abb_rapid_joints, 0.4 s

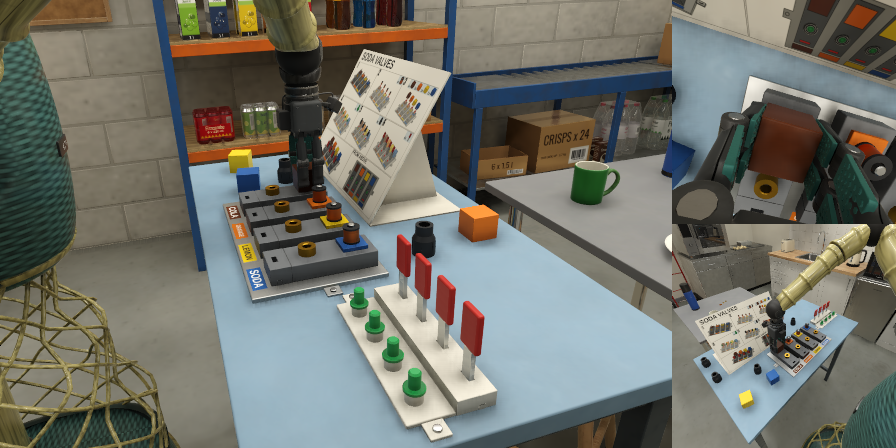R joints 130 23 45 116 -63 -54 67, 636 -42 69, 0 -1 -100, 4 -100 1, 47. Torso joints 591. Base. Camera 445 -998 405, 23 88 -42, 96 -27 -4
MoveAbsJ [129.6,22.9,44.8,115.7,-63.1,-54.2,66.9], vmax, fine, tool0;
g_MoveTo 47.0;
Set_torso [591.0];
Set_base [0.0,0.0,0.0];

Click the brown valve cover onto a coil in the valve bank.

MoveAbsJ [127.9,22.4,44.4,115.5,-64.6,-53.1,67.8], vmax, fine, tool0;
g_MoveTo 37.2;
